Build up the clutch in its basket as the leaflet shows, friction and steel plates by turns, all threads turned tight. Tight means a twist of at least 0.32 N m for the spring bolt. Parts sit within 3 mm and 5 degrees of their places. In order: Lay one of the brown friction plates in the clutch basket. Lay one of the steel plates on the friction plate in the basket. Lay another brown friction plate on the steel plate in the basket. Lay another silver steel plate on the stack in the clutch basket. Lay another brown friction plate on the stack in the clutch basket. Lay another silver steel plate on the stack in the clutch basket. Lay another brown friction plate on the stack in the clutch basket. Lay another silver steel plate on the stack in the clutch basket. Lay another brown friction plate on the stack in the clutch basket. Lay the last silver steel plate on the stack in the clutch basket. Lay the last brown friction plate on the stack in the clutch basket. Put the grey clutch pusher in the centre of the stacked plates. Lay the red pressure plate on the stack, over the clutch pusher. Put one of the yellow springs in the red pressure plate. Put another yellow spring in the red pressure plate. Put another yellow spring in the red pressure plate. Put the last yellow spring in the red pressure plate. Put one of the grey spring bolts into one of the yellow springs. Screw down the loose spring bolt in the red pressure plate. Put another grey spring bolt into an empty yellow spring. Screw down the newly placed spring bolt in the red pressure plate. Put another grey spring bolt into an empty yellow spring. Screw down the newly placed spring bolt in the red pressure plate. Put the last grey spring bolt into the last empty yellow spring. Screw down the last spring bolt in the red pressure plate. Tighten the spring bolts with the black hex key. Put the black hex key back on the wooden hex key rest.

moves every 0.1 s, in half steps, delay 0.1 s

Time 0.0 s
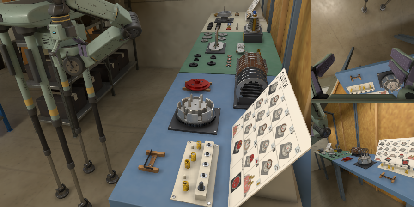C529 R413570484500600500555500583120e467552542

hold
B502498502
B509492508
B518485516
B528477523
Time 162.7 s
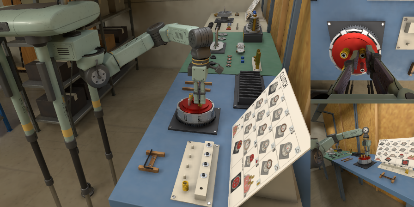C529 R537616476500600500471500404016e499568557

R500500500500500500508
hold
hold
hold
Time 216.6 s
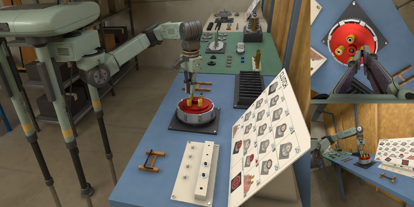C529 R529612489500600500483500599004e492570569

R498500501500622500500e500502500
R498500501500618500500
R498500501500622500500e503510501
R498500501500606500510e498496501
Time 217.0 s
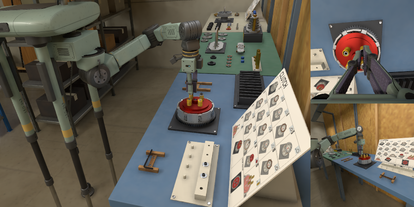C529 R529612489500600500557500582004e493572569

R500498500500522500509
R500498500500434500500e487466501
R502498499500390500500
R502498499500382500500
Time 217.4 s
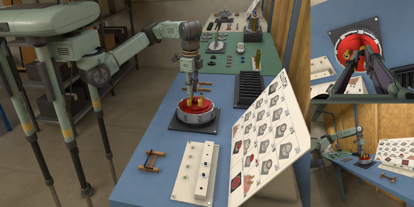C529 R529611489500600500535500594015e490566569

R502500499500380500500e486470499
R503500501500378500500e491484501
R503500501500376500500e496494500
R501500502500382500500e498498501
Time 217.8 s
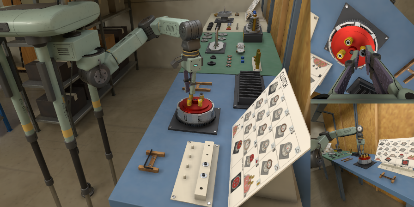C529 R530611489500600500441500580015e488562568

R501500502500382500500e502508503
R501500502500378500500e498498504
R501500502500380500500e498500501
R501500502500378500500e497496502
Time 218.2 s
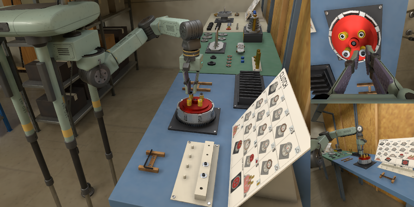C529 R530611489500600500401500517015e488562569

R501500502500378500500e502508503
R499500503500376500500e497494502
R498500501500378500500e499502503
R498500501502380499500e498500501
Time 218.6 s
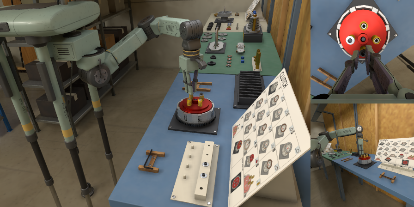C529 R530611490500600500425500434015e488562569

R498500501500380500500e500504500
R498500501500378500500e497496502
R497500499500380500500e498498501
R497500499500378500500e503504501
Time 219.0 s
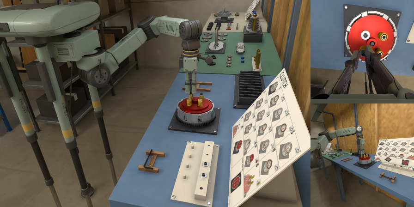C529 R529611490500600500514500401015e488561569

R497500499500378500500e500500500
R500500500500380500500e501504502
R499502498500378500500e499496498
R499502498500380500500e502502499
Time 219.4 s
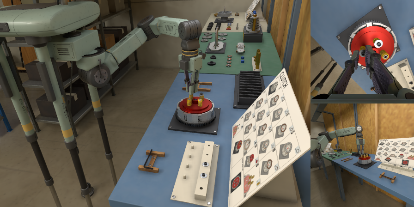C529 R529612490500600500579500439015e488562569

R499502498500378500500e498492497
R499502498500390500500
R500500500500428500500
hold
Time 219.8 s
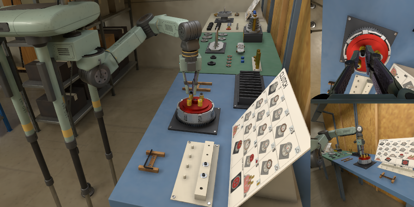C529 R529612490500600500600500509015e486558569

hold
R500500500500500500500
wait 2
R500500500500550500492
R501500502500598500500
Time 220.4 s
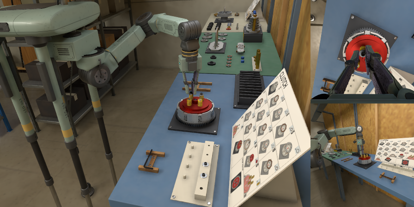C529 R529612490500600500600500508015e487559569

R501500502500620500500e524554505
R503500501500620500500
R501502502501622502500
R501502502500620500497e511522498
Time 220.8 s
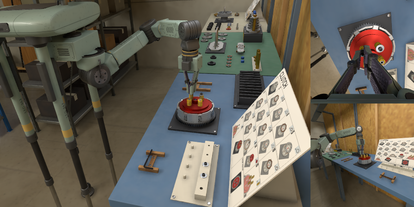C529 R529612490500600500562500422006e491569570

R501502502500620500500e503508501
R501502502500620500500e504510500
R503502501500622500500e502502499
R503500501500622500500e500498500
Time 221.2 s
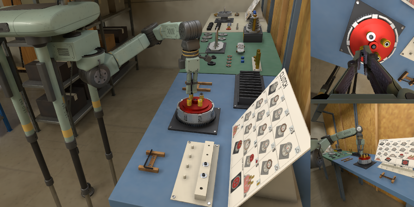C529 R529612490500600500491500400005e492571570

R502500499500622500500e499494498
R502500499500620500500e500500500
R502500499500620500500e498496501
R502500499500620500500
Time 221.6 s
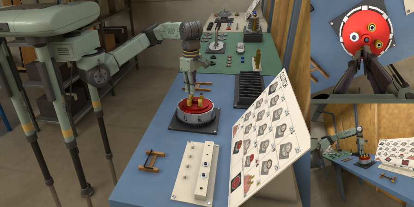C529 R530612490500600500417500444005e492570569

R502500499500620500500e500498500
R502500499500622500500e500500500
R499500498499622498500e496490500
R499500498500620500500
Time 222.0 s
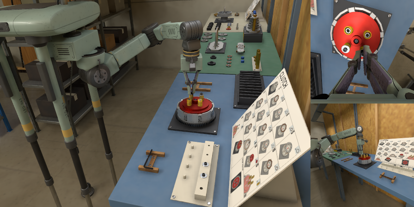C529 R530612489500600500405500530005e492570569

R499500498500618500500e501498497
R499500498500622500500e500500500
R498500501500622500500e497492499
R498500501500622500500e500500500
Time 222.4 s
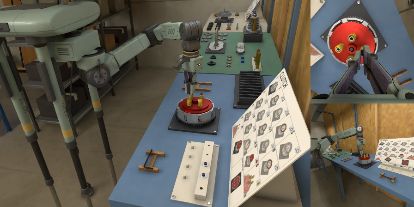C529 R530612489500600500461500592005e492570569

R498500501500622500500e500500500
R498500501500620500500e500500500
R498500501500622500500
R498500501500604500509
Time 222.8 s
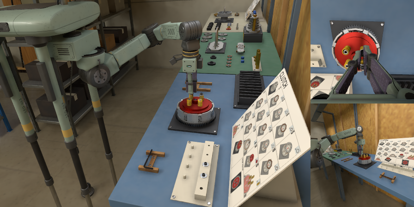C529 R529612489500600500547500588005e493572569

R500500500500522500500
R500498500500434500500e489474502
R502498499500388500500
R502498499500376500500
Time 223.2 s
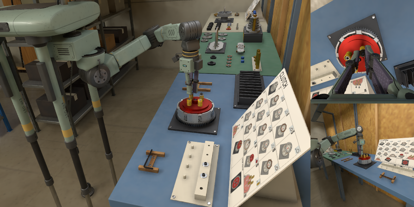C529 R529612489500600500546500589015e492569569

R502500499500378500500
R503500501500378500500
R503498501500380500500e490478499
R501500502500380500500e496492500
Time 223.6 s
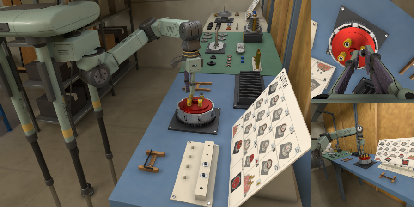C529 R530612489500600500460500592015e489562568

R501500502500378500500e499502503
R501500502500380500500e497498502
R501500502499380498500e498500504
R501500502500380500500e502506503
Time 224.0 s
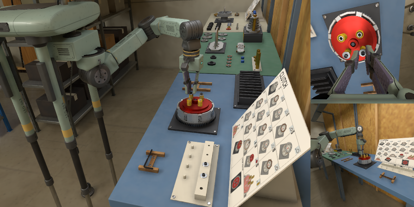C529 R530612489500600500404500527015e488562569

R499500503500378500500e499500503
R498500501500380500500e498500501
R498500501500380500500e495496503
R498500501500380500500e501506502
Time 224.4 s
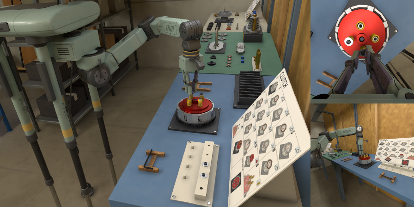C529 R530612490500600500418500442015e488562569

R498500501500380500500e497496502
R498500501500380500500e500502500
R498500501500376500500e498496501
R499500498500378500500e503504501
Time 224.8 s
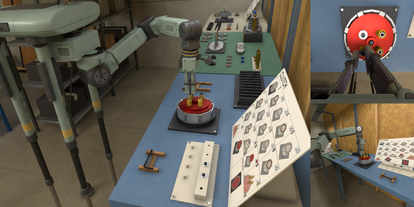C529 R529612490500600500504500400015e488562570

R497500499500382500500e502502499
R497500499500378500500e502504499
R500500500500380500500e500500500
R499502498500380500500e501498497
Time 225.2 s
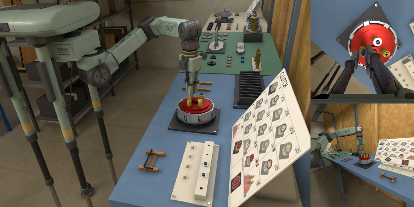C529 R529612490500600500572500431015e488562570

R499502498500378500500
R499502498500388500500
R502500499500428500500
R500500500498472501500
